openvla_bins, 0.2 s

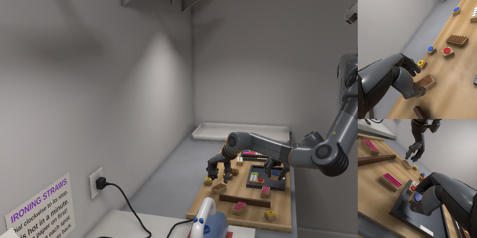R 420 246 1513, -20 92 35, -94 -28 19, 27, tips 17 25 124, 26 69 125, 6 69 124, -14 43 57. L 175 252 1476, 3 97 26, 70 17 -69, 42, tips 17 -17 124, 26 -76 125, 6 -76 125, -13 -40 67. Base. Camera 709, -3 -97 -26

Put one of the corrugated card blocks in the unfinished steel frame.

126 139 130 129 129 127 34 128 128 128 128 128 128 128 128 128 128 128 128 130 142 132 128 128 128 114 128 128 128 128 128 128 128 128 128 128 128 128 128 128 128
